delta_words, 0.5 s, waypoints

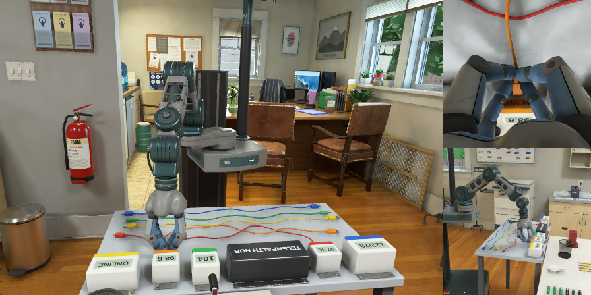R -133 470 721, 1 99 -12, 78 -9 -62, 14, tips 0 -14 153, 10 0 151, 0 19 156, -22 0 156. Base. Camera 509, 1 26 97, 100 -3 0

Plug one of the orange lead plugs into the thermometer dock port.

R right 2 near 10 tipnear 5 tipright 1 close 14t500501500i499500500m500489495r513500494 B500500500
